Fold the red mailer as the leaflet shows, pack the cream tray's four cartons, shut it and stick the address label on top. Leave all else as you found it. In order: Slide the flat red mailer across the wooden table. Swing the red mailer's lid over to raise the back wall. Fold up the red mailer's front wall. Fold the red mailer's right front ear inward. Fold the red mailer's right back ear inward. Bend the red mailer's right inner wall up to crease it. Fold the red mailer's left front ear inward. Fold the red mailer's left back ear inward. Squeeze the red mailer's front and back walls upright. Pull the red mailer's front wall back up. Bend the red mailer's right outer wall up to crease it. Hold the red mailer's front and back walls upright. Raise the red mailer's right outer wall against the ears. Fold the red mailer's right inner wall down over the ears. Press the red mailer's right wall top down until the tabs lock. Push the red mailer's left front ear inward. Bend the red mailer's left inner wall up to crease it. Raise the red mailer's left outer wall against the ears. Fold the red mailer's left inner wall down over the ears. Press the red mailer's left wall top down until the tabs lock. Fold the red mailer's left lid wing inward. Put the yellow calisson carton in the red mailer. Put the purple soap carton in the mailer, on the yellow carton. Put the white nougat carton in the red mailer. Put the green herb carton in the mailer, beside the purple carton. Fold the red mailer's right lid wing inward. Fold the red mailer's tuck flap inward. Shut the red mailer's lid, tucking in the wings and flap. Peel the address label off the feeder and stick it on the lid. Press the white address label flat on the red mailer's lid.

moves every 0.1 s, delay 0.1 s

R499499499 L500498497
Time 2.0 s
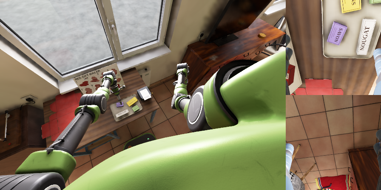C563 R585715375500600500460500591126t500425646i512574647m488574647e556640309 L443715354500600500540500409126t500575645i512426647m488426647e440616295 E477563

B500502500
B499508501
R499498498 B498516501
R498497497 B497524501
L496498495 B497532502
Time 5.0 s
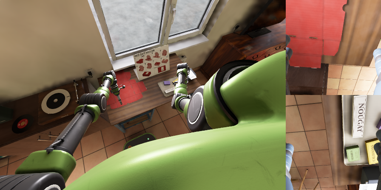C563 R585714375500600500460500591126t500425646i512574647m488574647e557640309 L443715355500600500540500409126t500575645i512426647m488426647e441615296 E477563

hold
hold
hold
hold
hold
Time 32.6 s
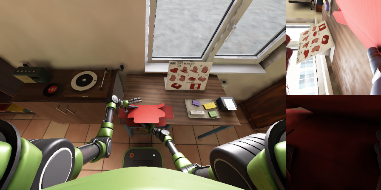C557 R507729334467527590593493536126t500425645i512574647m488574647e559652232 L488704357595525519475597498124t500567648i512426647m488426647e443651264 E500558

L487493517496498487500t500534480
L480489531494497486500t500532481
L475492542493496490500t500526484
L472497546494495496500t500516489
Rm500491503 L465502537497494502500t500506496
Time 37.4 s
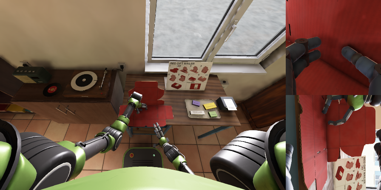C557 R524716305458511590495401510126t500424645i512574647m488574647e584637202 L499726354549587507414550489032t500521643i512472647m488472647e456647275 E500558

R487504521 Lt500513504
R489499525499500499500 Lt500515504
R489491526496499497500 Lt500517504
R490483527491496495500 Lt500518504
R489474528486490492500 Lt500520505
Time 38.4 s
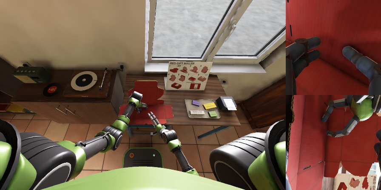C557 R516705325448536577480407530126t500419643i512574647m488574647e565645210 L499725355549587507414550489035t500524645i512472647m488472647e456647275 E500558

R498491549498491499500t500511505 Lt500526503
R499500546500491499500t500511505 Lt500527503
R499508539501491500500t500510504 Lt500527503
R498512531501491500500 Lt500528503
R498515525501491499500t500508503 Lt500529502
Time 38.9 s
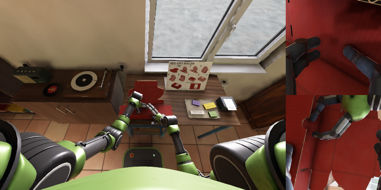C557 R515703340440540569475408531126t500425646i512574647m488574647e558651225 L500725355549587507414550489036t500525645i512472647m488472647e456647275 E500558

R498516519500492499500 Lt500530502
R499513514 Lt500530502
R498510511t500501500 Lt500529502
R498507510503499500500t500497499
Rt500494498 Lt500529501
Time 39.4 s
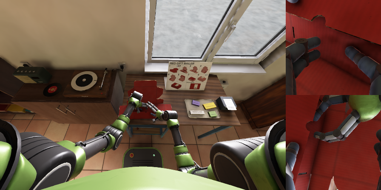C557 R515707345435543562471410532123t500434649i512574647m488574647e556652232 L500725356549587508414550490039t500528645i512472647m488472647e456647277 E500558

Rt500492498
Rt500491497 Lt500529501
Rt500490496
R498507508t500489495
Rt500488495 Lt500530501
Rt500487495
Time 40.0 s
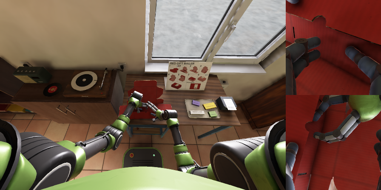C557 R515706345435543562471410532125t500431648i512574647m488574647e556652233 L500725356550586508414550490039t500528645i512472647m488472647e457647276 E500558

R499507508505498501500t500486494
R499505508506495501500t500485494
R500502507506489502500t500485493
R502496500506482503500t500485493 Lt500531501
R504492490506476503500t500486493
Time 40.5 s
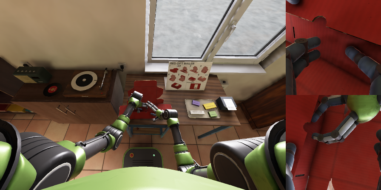C557 R514705345431542559470409529126t500427647i512574647m488574647e556652234 L500725356550586508414550490039t500528645i512472647m488472647e457647276 E500558

R508489478506472502500t500487493
R513490468505471501500
R522495464503474501500t500496498 Lt500532501
R531501466502479501500t500501500 Lt500532500
R541506475502485502500t500504502
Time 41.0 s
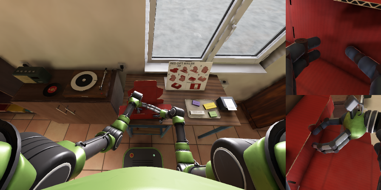C557 R519701334413537533466407514126t500414640i512574647m488574647e553652234 L500724355549587508414550489039t500528645i512472647m488472647e456647275 E500558

R547509483501490503500t500506503
R551511489501494504500t500508504 Lt500532500
R549511494501497504500t500507504
R541509502501499504500
R528505512501501504500
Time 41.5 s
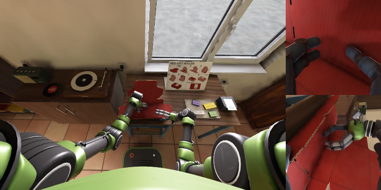C557 R537704328408532523469405507126t500423645i512574647m488574647e552653239 L500724355549587508414550489040t500529645i512472647m488472647e456647275 E500558

R511499525
R495495534t500501500
R480496537
R469501534
R460508524t500502501
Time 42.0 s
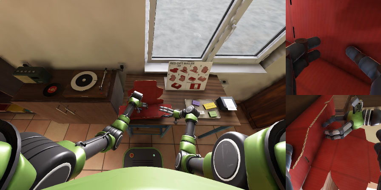C557 R538704338407529524472404507126t500424645i512574647m488574647e555653248 L500725355549587508414550489040t500529645i512472647m488472647e456647275 E500558

R457511514 Lt500531501
R459513502t500502501
R464511494
R471510487
R479508486
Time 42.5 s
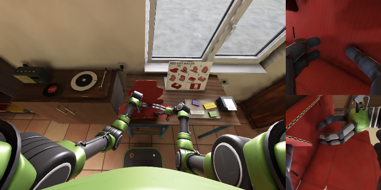C557 R524708342407529524472404507126t500425646i512574647m488574647e555653247 L500725355549587508414550489040t500529645i512472647m488472647e456647275 E500558

R487505490 Lt500530501
hold
hold
hold
hold
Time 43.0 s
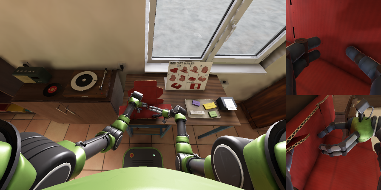C557 R520709339407529525472404507126t500426646i512574647m488574647e554653244 L500725355549587508414550489040t500529645i512472647m488472647e456647275 E500558

hold
Rt500499500
R498500501
hold
hold
R498500501t500500499
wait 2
Lt500529501
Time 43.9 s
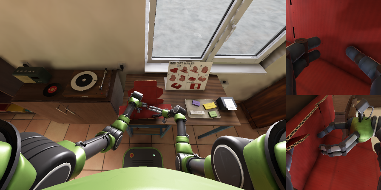C557 R519709339407529525472404507126t500425645i512574647m488574647e554653244 L500725355549587508414550489040t500529645i512472647m488472647e456647275 E500558

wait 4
Rt500500501
hold
hold
R503501504501500499500
R508502511503500499500
R517502516508497497500
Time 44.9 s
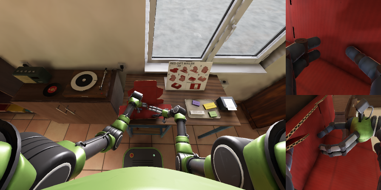C557 R520709339408529525472404507126t500425646i512574647m488574647e554653245 L500725355549587508414550489040t500529645i512472647m488472647e456647275 E500558

R526500519513493496500
R533497515519487494500 Lt500528502
R537493510523482492500
R541493506525478492500
R544495507527475492500
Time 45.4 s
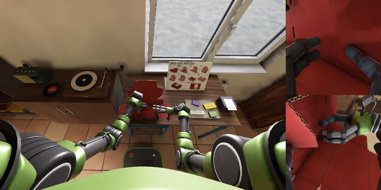C557 R532708345406530516466408478126t500425646i512574647m488574647e556652252 L500725355549587508414550489039t500528645i512472647m488472647e456647275 E500558

R546499509526475493500
R545502512525475494500
R539505518522478495500
R529507526518482497500
R520508533514485498500
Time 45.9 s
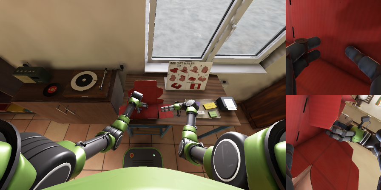C557 R548709349406534498473422443126t500425646i512574647m488574647e564650266 L500725355549587508414550489039t500528645i512472647m488472647e456647275 E500558

R513509537511488498500 Lt500530502
R509510539510489498500
R504511539509490499500
R492509532507493499500 Lt500530501
R477506521
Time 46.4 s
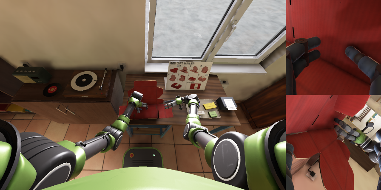C557 R552713364408536487484433428126t500425646i512574647m488574647e572641288 L500725355549587507414550489039t500528645i512472647m488472647e456647275 E500558

R471500502
R472494485
R478489470
R483486460
R480489457
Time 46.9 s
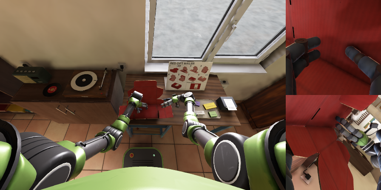C557 R544712361408538487484434426126t500425646i512574647m488574647e566646278 L500725355549587508414550489039t500528645i512472647m488472647e456647275 E500558

R474494458 Lt500531501
R465501465t500501500
R459508474500499501500
R457511486t500502500
R459512498
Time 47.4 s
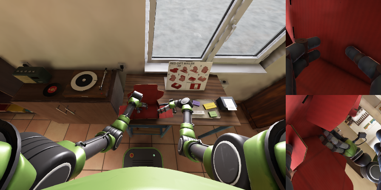C557 R531711347408538487484435426126t500424645i512574647m488574647e559651262 L500725355549587508414550489039t500528645i512472647m488472647e456647275 E500558

R465511507
R472509512
R481507512
hold
Lt500532501
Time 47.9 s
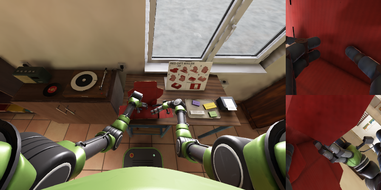C557 R521715349408537486484434426126t500426645i512574647m488574647e557651265 L500725355549587508414550489039t500528645i512472647m488472647e456647275 E500558

hold
Lt500532500
R499500500
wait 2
Rt500499501
hold
R503500495499501500500t500499500
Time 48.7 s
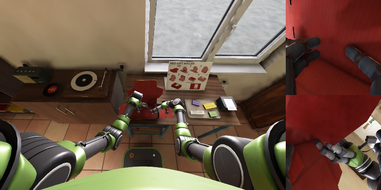C557 R521715350408537487484435426126t500425646i512574647m488574647e557651265 L500725355549587508414550489040t500529645i512472647m488472647e456647275 E500558

R509501489497503500500
R519498483493507501500
R528492480487513502500
R536485483481518504500
R541478490476522505500
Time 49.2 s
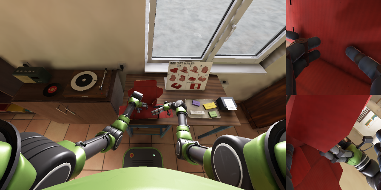C557 R528713344406534493478427436126t500425646i512574647m488574647e558652258 L500725355549587508414550489040t500529645i512472647m488472647e456647275 E500558

R546477499474524507500
R551479506472526508500
R556483511472526509500 Lt500531501
R560486514472526510500
R563493516474524510500
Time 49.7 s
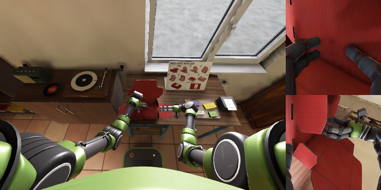C557 R546706346404527513471409471126t500425646i512574647m488574647e561652259 L500725355549587508414550489040t500529645i512472647m488472647e456647275 E500558

R565501517477521510500
R559507516482517508500
R549509513487513507500
R533507509492509504500
hold
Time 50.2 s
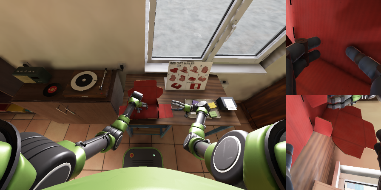C557 R569706352407520531480402503126t500425646i512574647m488574647e572648270 L500725355549587507414550489040t500529645i512472647m488472647e456647275 E500558

Lt500530501
hold
hold
R497507501499500500500
R494514501
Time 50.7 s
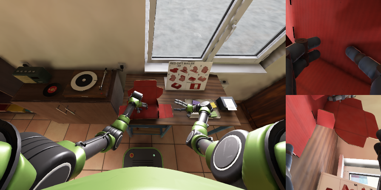C557 R572707353408520533481402506126t500425646i512574647m488574647e573647271 L500725355549587508414550489040t500528645i512472647m488472647e456647275 E500558

R491516501
R489513500
R489507500
R489503499
R491501500
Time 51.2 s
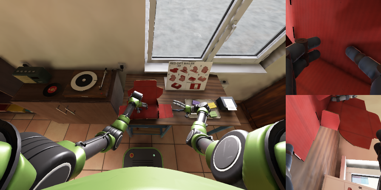C557 R569712353408520533481402507126t500425646i512574647m488574647e572647272 L500725355549587508414550489040t500528645i512472647m488472647e456647275 E500558

hold
R495501499499500500500
Lt500529501
Rt500501500
hold
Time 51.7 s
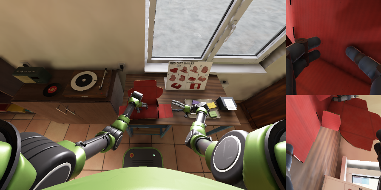C557 R568712354408522533479403507126t500425646i512574647m488574647e571648271 L500725355549587508414550489040t500528645i512472647m488472647e456647275 E500558

hold
R495498499
R495495499
R494492499
R494488499
R493484499
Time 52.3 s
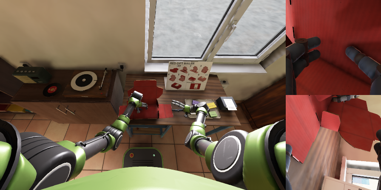C557 R567710353408522533479403507126t500422644i512574647m488574647e570648270 L500725355549587507414550489040t500528645i512472647m488472647e456647275 E500558

R491480499t500504502
R487478499t500505503
R484477499t500507503
R480479499t500508504 Lt500528502
R477481499t500510504
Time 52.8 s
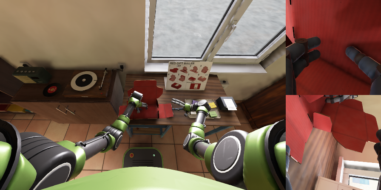C557 R565703354409523533478403507126t500421644i512574647m488574647e567650266 L499725355549587508414550489040t500529645i512472647m488472647e456647275 E500558

R475484499t500509504
R474488499t500509504
R479493499
R487496500
R501496501t500499499
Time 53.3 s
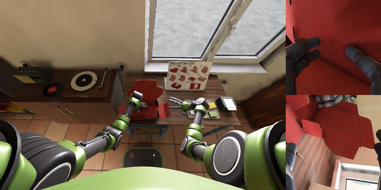C557 R558697353408524533478403508125t500432649i512574647m488574647e564651262 L500725355549587508414550489039t500528645i512472647m488472647e456647275 E500558

R513494501t500496498
R526500502t500494498
R533510501t500495498
R531525501
R526534501t500498499
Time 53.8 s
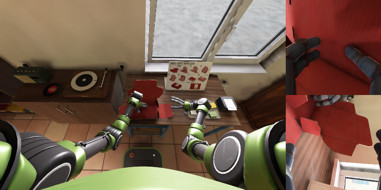C557 R565698353408521533480402508126t500426646i512574647m488574647e569649267 L500725355549587508414550489039t500528645i512472647m488472647e456647275 E500558

R517537500 Lt500530502
R511533500 Lt500530501
R505522499
R502512500
hold
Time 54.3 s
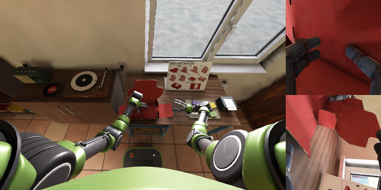C557 R571710353408521533481402508126t500424645i512574647m488574647e574647272 L500725355549587507414550489039t500528645i512472647m488472647e456647275 E500558

hold
Lt500530501
hold
R499498500500500499500
R497491501499500496500
R493482502498501493500
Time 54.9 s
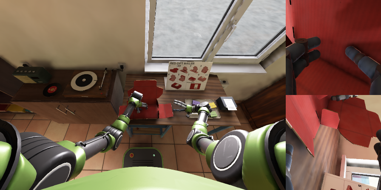C557 R571709354408523533479403508126t500424645i512574647m488574647e573647272 L500725355549587507414550489039t500528645i512472647m488472647e456647275 E500558

R480475502496501488500
R465473503495502484500
R448480502494502484500 Lt500531501
R438491502495503486500
R439502501496502489500
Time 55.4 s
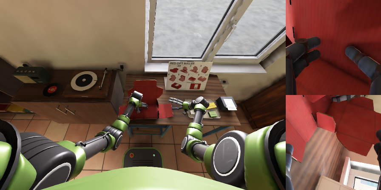C557 R559702355415541533462409515126t500424645i512574647m488574647e563651262 L500725355549587508414550489039t500528645i512472647m488472647e456647275 E500558

R444510501497502492500
R452515501498501494500
R457519500
R463520500499500497500
R468520499
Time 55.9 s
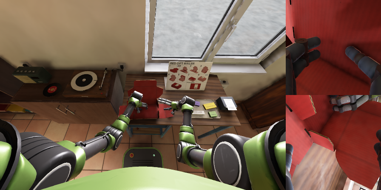C557 R540708355419549533455413518126t500424645i512574647m488574647e557652257 L500725355549587508414550489039t500528645i512472647m488472647e456647275 E500558

R478519499
R487517500
R494516500
R497514501 L497512495
R497513500 L497507495
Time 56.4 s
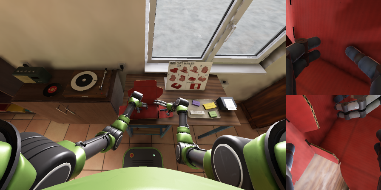C557 R535713355420551533453414519126t500429647i512574647m488574647e557652257 L500725355549587508414550489040t500529645i512472647m488472647e456647276 E500558

R496512500 L497502495
Rt500492496 L496497495t500530500
Rt500488495 L495493495
Rt500486494 L495495496t500522499
Rt500484494 Lt500514499
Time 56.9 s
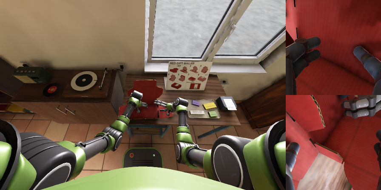C557 R535714355422553532451415520123t500434648i512574647m488574647e556652258 L499722354549587507414550489059t500548647i512472647m488472647e456647274 E500558

Rt500482493 L498501499t500506500
Rt500481492 Lt500499500
Rt500481492 L499502500t500494501
Rt500480491 Lt500490500
Rt500479490 Lt500487500
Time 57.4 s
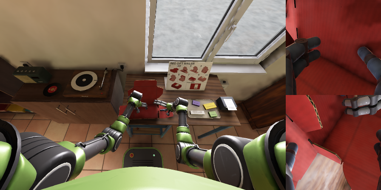C557 R535714355422553532451415520126t500431648i512574647m488574647e557652258 L499722354550587507414550489055t500544647i512472647m488472647e456647274 E500558

Rt500478489 Lt500486499
Rt500478489 Lt500488499
Rt500477488 Lt500492499
Rt500476487 L500496501t500506499i500490500m500490500
Rt500476487 L500487501t500517500i500482500m500482500
